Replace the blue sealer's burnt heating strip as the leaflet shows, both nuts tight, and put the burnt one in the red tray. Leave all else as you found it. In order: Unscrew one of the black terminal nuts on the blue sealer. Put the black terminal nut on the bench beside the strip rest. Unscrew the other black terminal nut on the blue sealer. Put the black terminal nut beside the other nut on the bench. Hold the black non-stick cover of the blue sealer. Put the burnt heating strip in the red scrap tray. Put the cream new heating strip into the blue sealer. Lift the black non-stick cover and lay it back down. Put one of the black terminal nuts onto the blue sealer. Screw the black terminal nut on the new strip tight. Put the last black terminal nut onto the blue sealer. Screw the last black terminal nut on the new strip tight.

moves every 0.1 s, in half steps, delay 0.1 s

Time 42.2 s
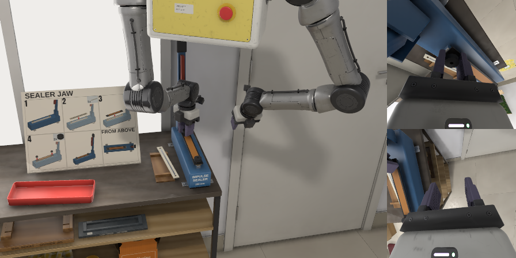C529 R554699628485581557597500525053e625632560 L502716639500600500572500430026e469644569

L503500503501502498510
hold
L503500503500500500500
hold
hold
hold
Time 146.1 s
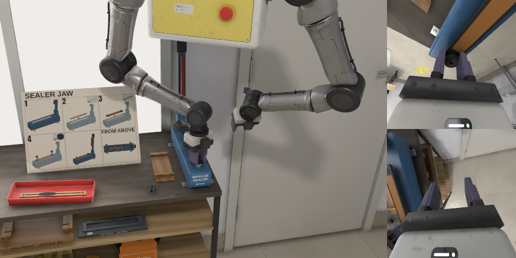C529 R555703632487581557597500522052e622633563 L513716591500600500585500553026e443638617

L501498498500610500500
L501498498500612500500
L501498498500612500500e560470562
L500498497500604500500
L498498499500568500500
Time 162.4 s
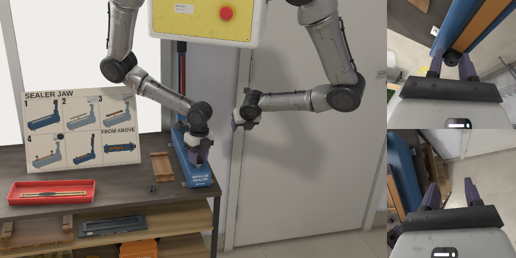C529 R555703632487582556597500522052e622632564 L514716591500600499575501566036e443638615

L500500500501378498500
L500500500500376500500
L500500500500376500500e490510420
L501500498500378500500
L502500501500378500500
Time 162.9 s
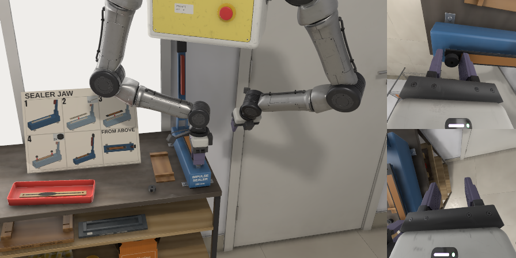C529 R555703632487582556597500522052e622633564 L513716591500600499474501597036e437642594

L501500498500376500500
L501500498502376501500
L501500498502378501500e521496411
L502500501500378500500
L502500501500378500500
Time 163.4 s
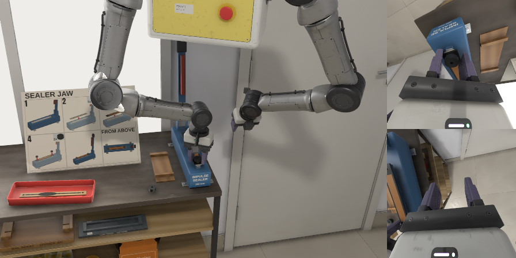C529 R555703632487582556597500522052e622633564 L514716590500600499402500520036e440642570

L501500498500378500500
L501500498502408501500e537486435
L500500500502454501500
hold
hold
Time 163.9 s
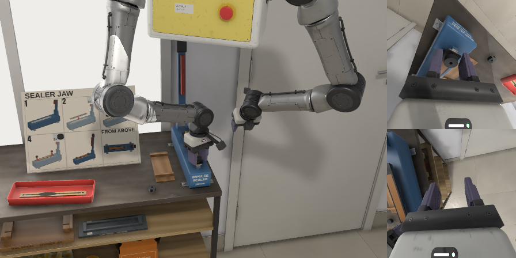C529 R555703632487582556597500522052e622632563 L513716591500600499421499438036e448639553

hold
hold
L500500500500502500480
hold
L500500500500500500500
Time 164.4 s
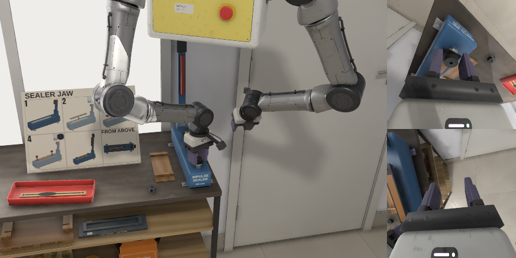C529 R555703632487582556597500522052e622632563 L513716590500600500421500438036e448639553

hold
hold
hold
L500500500500510500500
L501500498500548500500
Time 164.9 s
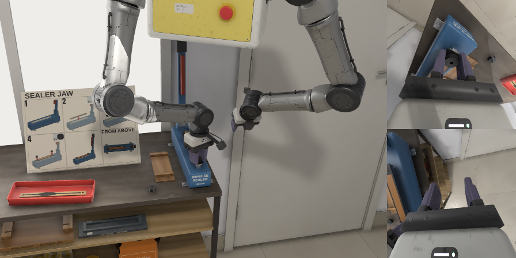C529 R555703632487582556597500522052e622632563 L514716591500600500421500439026e448639553

L501500498500586500500
L501500498500606500500e459514580
L501498498500608500500
L501498498500608500500
L501498498500608500500
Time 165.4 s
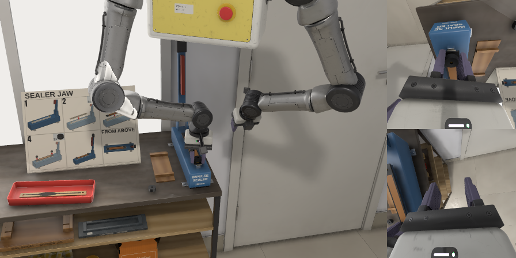C529 R555703632487581556597500522052e622633563 L513716591500600500401500514026e441642567

L501498498500610500500e482502586
L501498498500608500500
L501498498500608500500
L501498498500608500500
L501498498500608500500
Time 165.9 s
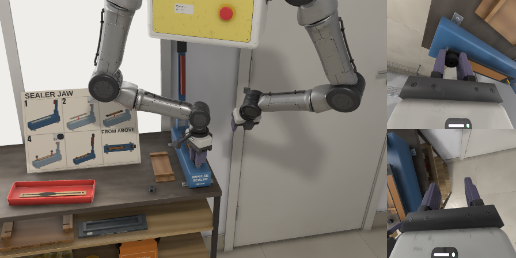C529 R555703632487581557597500522052e622633563 L513716591500600500457500590026e437642588

L501498498500608500500e510490580
L501498498500610500500
L501498498500610500500
L501498498500608500500
L501498498500604500500
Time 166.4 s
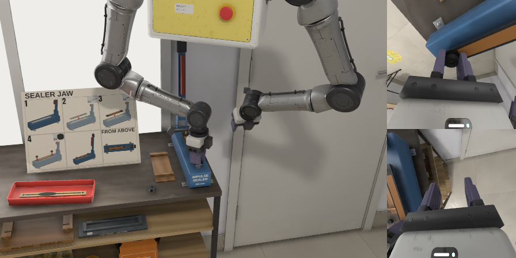C529 R555703632487581557597500522052e622633563 L513716591500600500551500586026e440640608

L500498500500590500500
L500498500500576500500
L500498500500568500500
L500498500500568500500e529484544
L500498500500568500500
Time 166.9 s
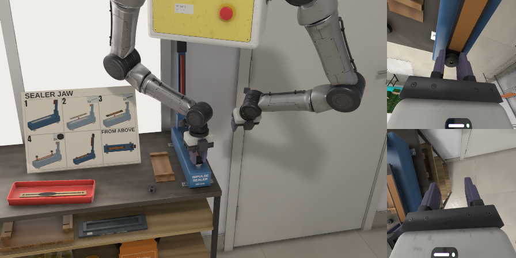C529 R555703632487582556597500522052e622633563 L514716591500600500595500530026e446636621

L500498500500566500500
L500498500500558500500
L500500500500550500500
L500500500500546500500
L499500502500544500500
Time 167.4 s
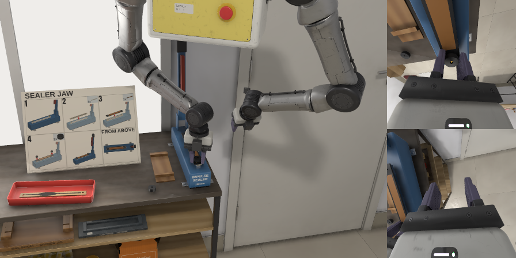C529 R555703632487582556597500522052e622632563 L514716591500600500598500480027e452633630

L500500503500542500500
L500500500500542500500
L500498500500542500500
L500498500500540500500
L500500500500526500500
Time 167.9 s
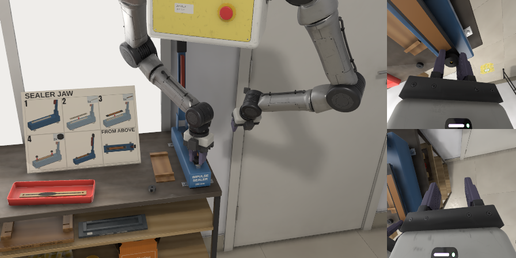C529 R555703632487582556597500522052e622632563 L514716591500600500585500447027e458630635

L500500500500512500500
hold
hold
L500500500500504500517
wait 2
L500500500500502500500
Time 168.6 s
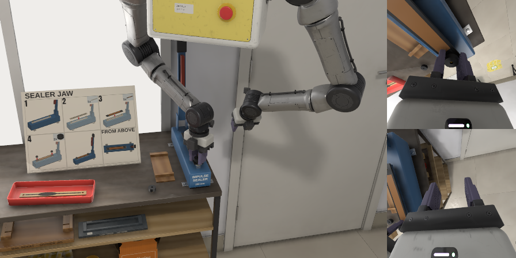C529 R555703632487582556597500522052e622632563 L514716591500600500581500441026e460629637

hold
hold
L500496500
L500482500
L497468500500498500500
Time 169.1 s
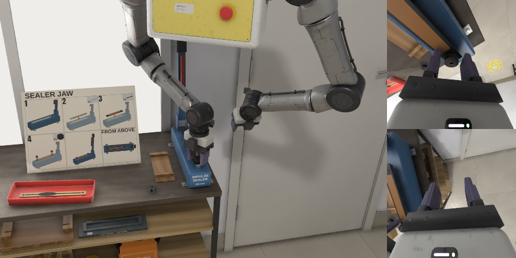C529 R555703632487582556597500522052e622632563 L514716591500600500580500440043e460629637

L488458498500488500500
L475460493500476500500
L454476483500456500500
L435496478500438500500
L425512475500428500500
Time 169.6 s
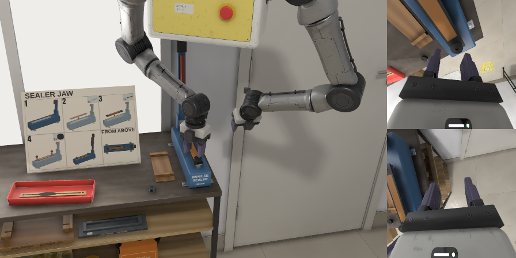C529 R555703632487582556597500522052e622632563 L509707589500600500589500455043e451628637

L424520477500426500500e408508448
L425522478500424500500e413504445
L425522478500424500500
L424524477500426500500
L425524475500428500500
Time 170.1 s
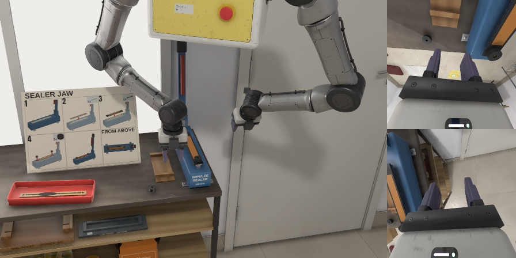C529 R555703632487582556597500522052e622633563 L489712583500600500598500520043e428630623

L431522477500430500500
L438522481500438500500
L456524488500456500500
L474522491500474500500
L490514497
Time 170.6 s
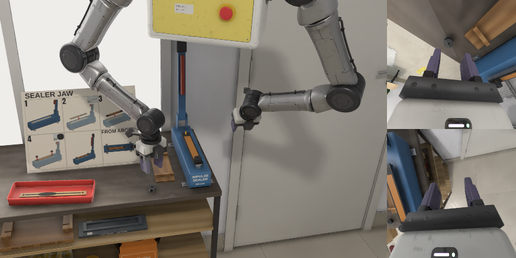C529 R554703632487582556597500522052e622633564 L473718578500600499572500570043e412627609

hold
hold
hold
hold
L507510495
L513526490
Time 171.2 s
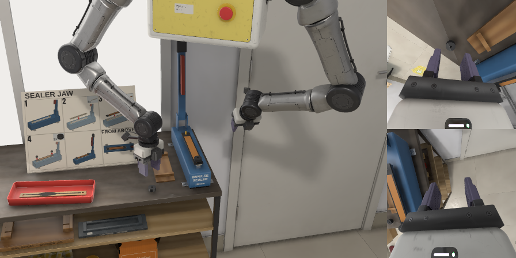C529 R555703632487582556597500522052e622633563 L471720577500600500569500573043e411627608

L514550489
L509566492e541526487
L503564497e537524489
L500552500e529518490
L500538500e520514491
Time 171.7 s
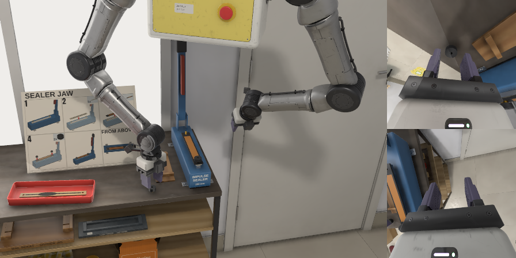C529 R555703632487582556597500522052e622632563 L474732576500600500569500573043e419632605

L500526500e515508494
hold
L500504500
hold
L500500500
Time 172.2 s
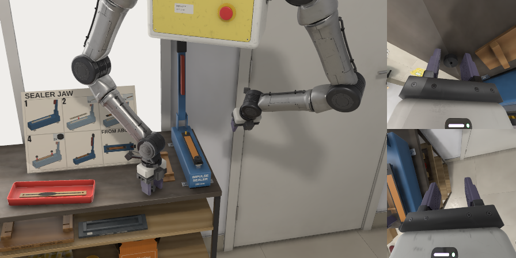C529 R555703632487582556597500522052e622632563 L474738576500600500569500573043e423635604

L500500500500500500472
hold
hold
hold
hold
hold
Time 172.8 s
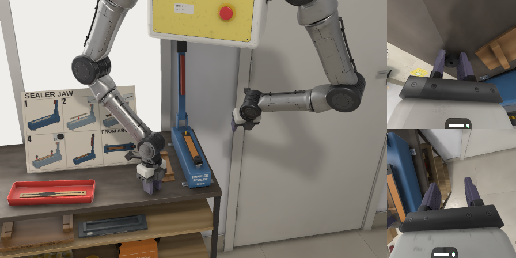C529 R555703632487582556597500522052e622632563 L474738576500600500569500573027e423635604

L500496500
L500482500
L500466503500496500500
L502452510500480500500
L508444519500460500500
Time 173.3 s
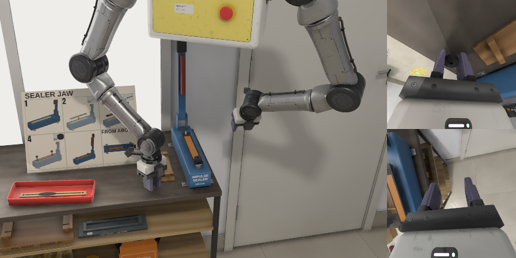C529 R555703632487582556597500522052e622632563 L474734576500600499567500574027e421633604

L514448530500436500500
L518460538500418500500
L520474542502410501500e484494479
L520482542502410501500e491500480
L522486543500408500500e495502475
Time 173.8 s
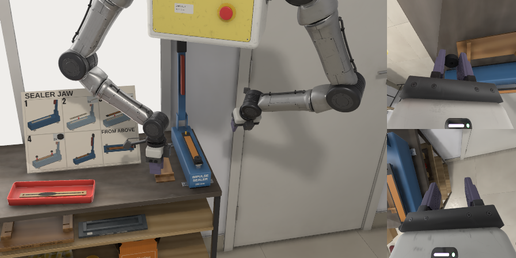C529 R555703632487582556597500522052e622632563 L478723585500600500508500600027e413630601

L520486545500408500500e496504471
L520486545500408500500e500504469
L522486543500408500500e504506470
L520486542500408500500
L519486544502408501500
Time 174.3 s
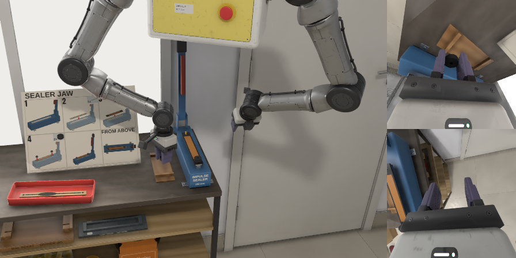C529 R555703632487582556597500522052e622632563 L483719596500600499431501573027e413631594

L520486542502408501500
L522486543501408498500
L522486543501408498500e523514465
L519486544500410500500e529516467
L520484545500410500500e536518465
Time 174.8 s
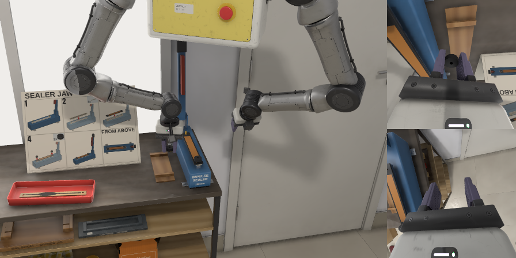C529 R555703632487582556597500522052e622632563 L488715608500600500400500498027e417634584

L522486543500408500500e541520462
L520486542502408501500e549520462
L519486544502408501500
L520486545500408500500
L520486545500408500500
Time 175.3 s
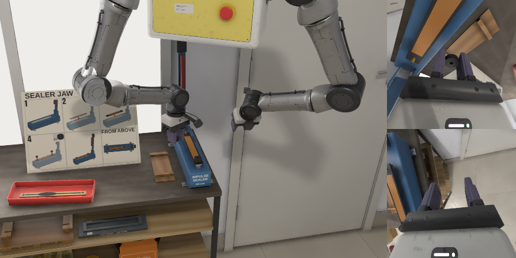C529 R555703632487582556597500522052e622632563 L493712619500600500434500425027e429639575

L522484543500408500500e572516471
L520484542502408501500e576514476
L520486545502408501500e580512480
L522486543500410500500e587510485
L522486543500410500500e587508491
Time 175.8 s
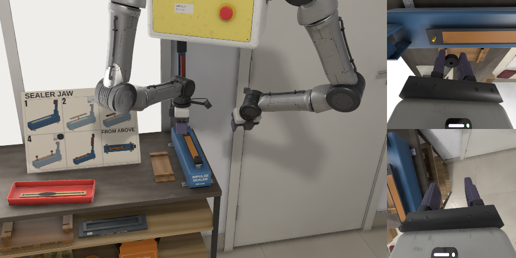C529 R555703632487582556597500522052e622632563 L498708630500600500512500401027e448643567

L520488542502414501500e586504495
L515500535500428503500e574500501
L513514526500446500500e556498507
L506524515500470500500e529500508
L502526504500488500500
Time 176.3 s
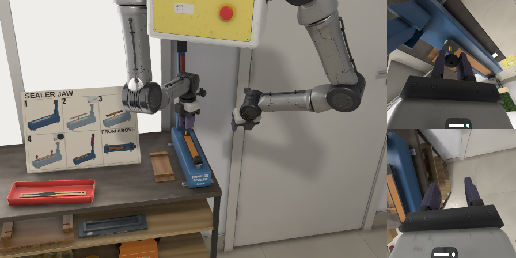C529 R555703632487582556597500522052e622632563 L502708639500600500569499428027e468644567

L500518500
L500506500
hold
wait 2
L499500502
hold
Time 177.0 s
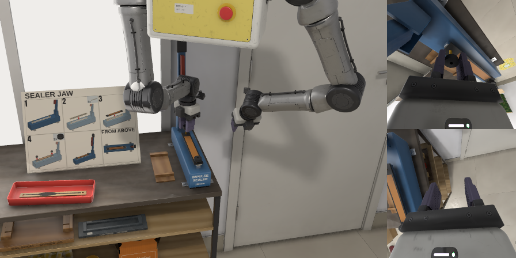C529 R555703632487582556597500522052e622632563 L502711639500600500571500429027e469644568

L499504502
L500508500
hold
L500502500
hold
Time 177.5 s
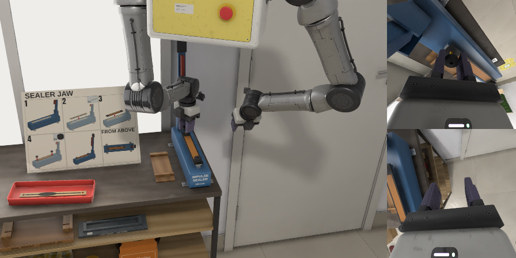C529 R555703632487582556597500522052e622632563 L502712640500600500571500429027e469644568

hold
L500504500
L500508500
L500510500
L502510501
L502512501
L500512500e508500499
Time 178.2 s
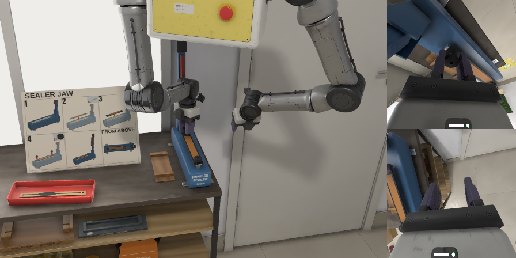C529 R555703632487582556597500522052e622632563 L502714640500600500571500429027e470644569

L500508500e511498496
L500500500e500500500
L502500501
hold
hold
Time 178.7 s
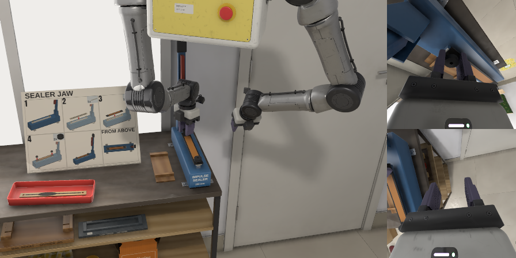C529 R555703632487582556597500522052e622633563 L502716640500600499571500429027e470644569

hold
hold
L502500501501544498500
L503502500501590498500e436508531
L503502500500612500500
L503502500500614500500
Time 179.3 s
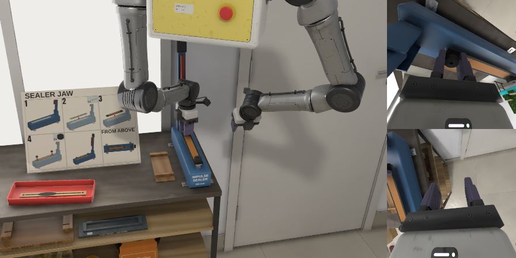C529 R554703632487582556597500522052e622633563 L502716639500600500537500407027e464645572

L502502501501614498500e427498554
L502502501501614498500
L502502501500614500500
L502502501500614500500e446490564
L502502501501614498500
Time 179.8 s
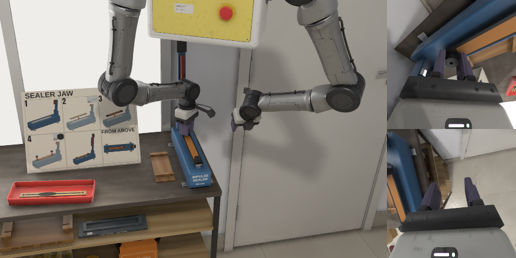C529 R554703632487582556597500522052e622632563 L502716639500600500441499419027e447644585

L502502501501614498500
L502502501500612500500
L502502501500614500500e467478569
L502502501500614500500
L502502501500614500500
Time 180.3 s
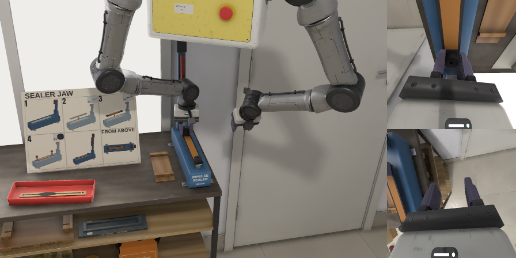C529 R554703632487582556597500522052e622633563 L502716639500600500400500507027e436640601

L502502501500614500500
L502502501500614500500
L502502501500612500500
L502502501500612500500e496474562
L502502501500614500500
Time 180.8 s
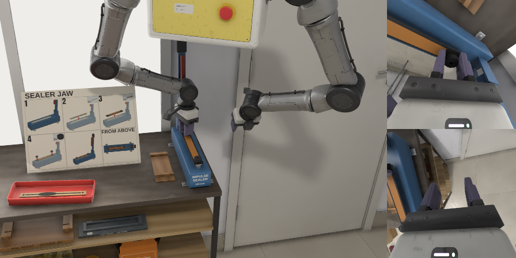C529 R554703632487582556597500522052e622632563 L502716639500600500453500588027e432634617

L502502501500614500500
L502502501500614500500
L502500501500606500500
L502500501500570500500
L503500500500528500500
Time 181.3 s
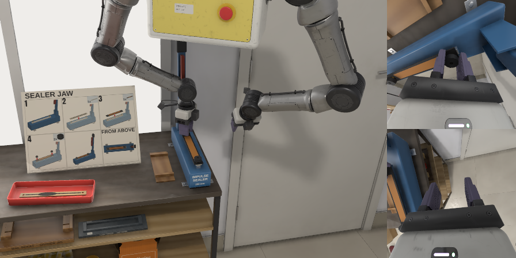C529 R555703632487582556597500522052e622633563 L502716640500600500545500589027e432628631

hold
hold
L502500501500500500510
L502500501500500500509
hold
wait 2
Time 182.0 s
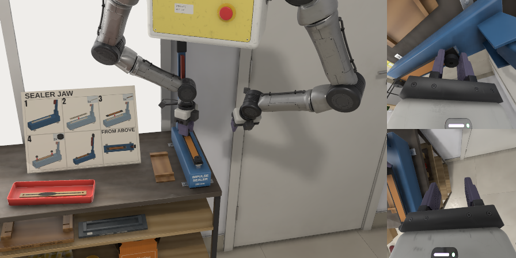C529 R555703632487582556597500522052e622633563 L502716640500600500550500587033e433627632

hold
L500502497500476500500
L501502498500434500500
L501500498500400500500
L498500499500388500500e495522455
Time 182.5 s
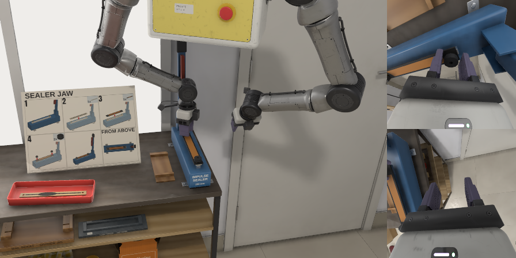C529 R555703632487582556597500522052e622633563 L502716640500600500522500598036e433628629

L498500499500388500500
L500500500500388500500
L501500498500388500500
L500500500500388500500
L499500502500388500500
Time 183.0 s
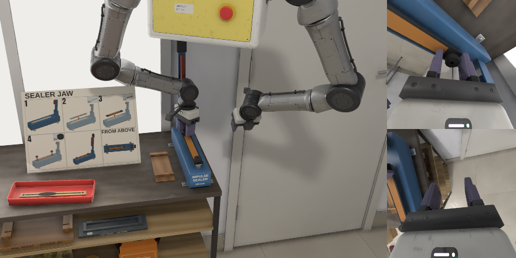C529 R555703632487582556597500522052e622632564 L502716639500600500429500570036e432635616

L502500501500388500500
L501502498500388500500e518522443
L501502498502388501500
L500500500502388501500
L500498500500388500500
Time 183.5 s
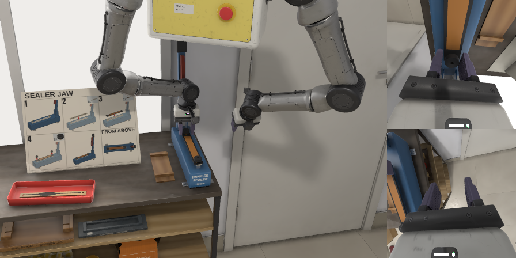C529 R555703632487582556597500522052e622633563 L502716640500600500403500476036e437641600

L500500500500390500500
L502500501500390500500e545512441
L503500500502388501500
L502500501502388501500
L501500498500388500500e561506444
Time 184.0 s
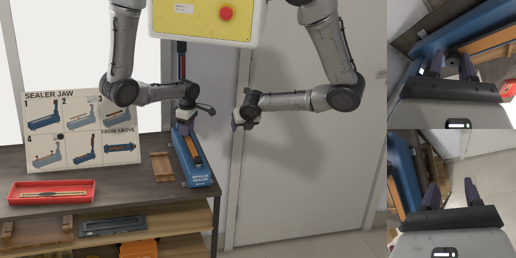C529 R555703632487582556597500522052e622632564 L502716640500600500468500405036e448644584

L500500500500388500500
L499500502502388501500
L503500500502388501500e575494458
L501500498500414500500
L500500500500456500500
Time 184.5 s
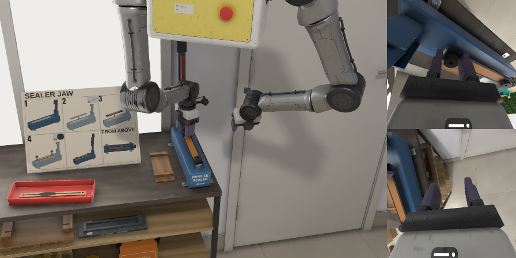C529 R555703631487582556597500522052e622633564 L502716639500600500563500422036e466645571

hold
hold
hold
L500498503502500501480
hold
hold
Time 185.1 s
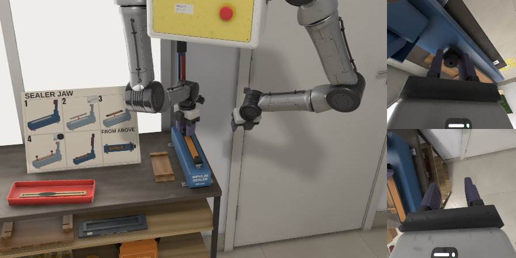C529 R555703632487582556597500522052e622633563 L502716639500600500571500429036e470644569

hold
hold
hold
hold
hold
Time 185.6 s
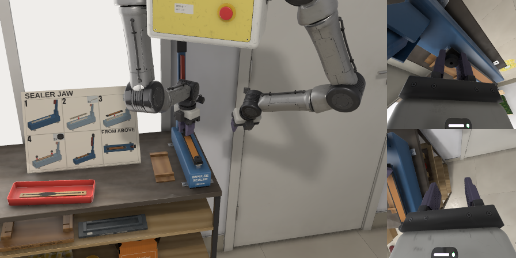C529 R555703632487582556597500522052e622633563 L502716640500600500571500429026e470644569

L501500498500526500500
L500500500500568500500
L500500500500600500500e427506539
L500500500500610500500
L499500502500612500500
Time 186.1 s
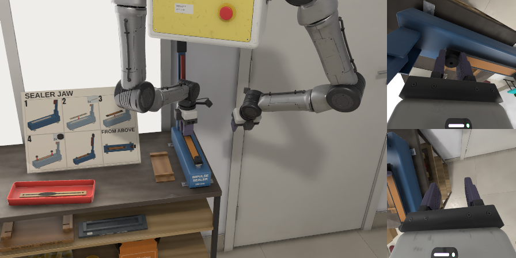C529 R555703632487582556597500522052e622632563 L502716640500600500527500404026e462645573

L499500502500612500500e432498558
L499500502500612500500
L499500504500612500500
L499500504499612502500
L499500504500612500500e456484570
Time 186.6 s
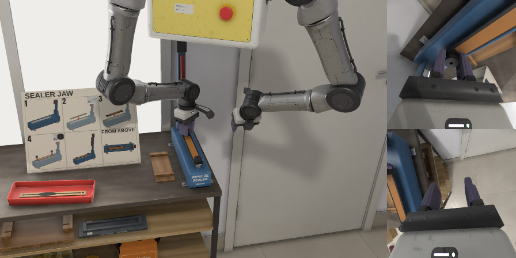C529 R555703631487582556597500522052e622633563 L502716639500600500433500426026e445644587

L501500506500612500500
L501500506502612501500
L503500505502612501500
L503500505500614500500
L503500505500614500500e485476570
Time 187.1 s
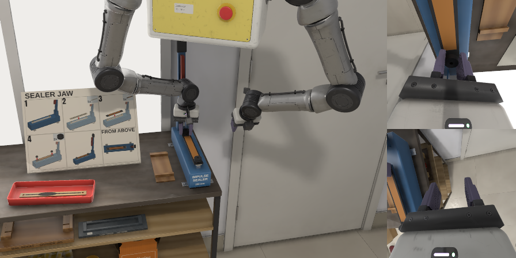C529 R554703631487582556597500522052e622632563 L502716639500600500402500517026e435639603

L503500505502612501500
L505500504502612501500
L505500504500612500500
L506500502500612500500
L506500502501612498500
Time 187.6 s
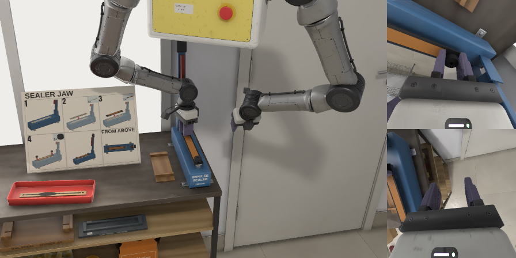C529 R554703632487582556597500522052e622632563 L502716639500600499463500593026e432633619

L507500501501614498500
L507500501501614498500e510472557
L506500499501588498500
L506500499500546500500
hold
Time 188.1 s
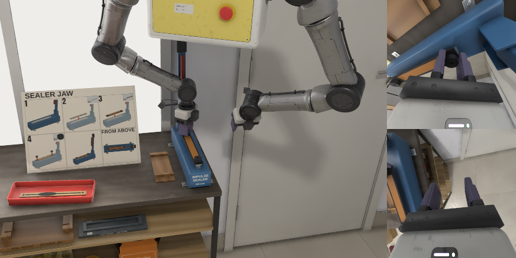C529 R555703632487581556597500522052e622633563 L502716640500600500549500587026e433627632

hold
hold
L506500499501498498510
hold
hold
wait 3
